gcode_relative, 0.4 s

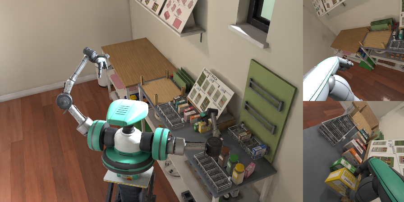R 521 -442 119, 12 -17 -98, 79 61 0, 15, tips 15 26 124, 15 69 125, 7 43 65, -10 41 58, -21 40 52. L 394 267 577, 0 0 -100, -100 0 0, 96, tips 15 12 123, 21 -106 124, 4 -106 125, -13 -107 122, -28 -104 102. Base. Camera -1122 -465 1543, 77 21 -60, 23 -97 -4

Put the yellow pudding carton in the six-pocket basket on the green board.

T1 G91 G1 X-21.2 Y-44.7 Z64.4 A-0.1 B-0.2 C-0.6 S0.5
T1 M100 (middle) 0.0 1.0 -2.2
